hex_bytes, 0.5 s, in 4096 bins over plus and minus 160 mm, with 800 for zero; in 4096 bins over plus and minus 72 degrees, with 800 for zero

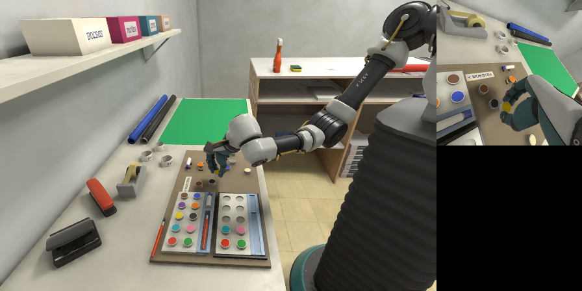R -8 457 582, 0 100 0, -60 0 80, 18, tips 15 29 124, 23 62 125, 7 61 125, -10 40 58, -21 40 53. Base. Camera 1374, -1 52 85, 100 1 0

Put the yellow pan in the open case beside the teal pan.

AFC270828800800800F918008008008008008008008008007F48097FC800800800800800800
